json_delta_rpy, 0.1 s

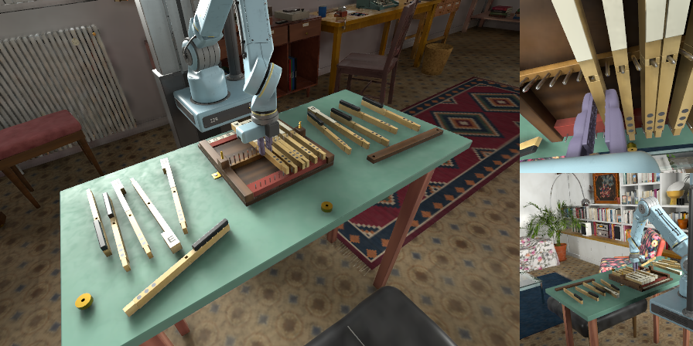R 555 -41 60, 0 0 -100, 1 100 0, 11. Base. Camera 1089 -361 479, -68 37 -63, 53 85 -8

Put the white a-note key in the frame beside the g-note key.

{"arm": {"position": {"x": 0.0, "y": -0.2, "z": -2.3}, "rotation": {"roll": 0.1, "pitch": 0.1, "yaw": 0.0}, "grip": 0.00}}
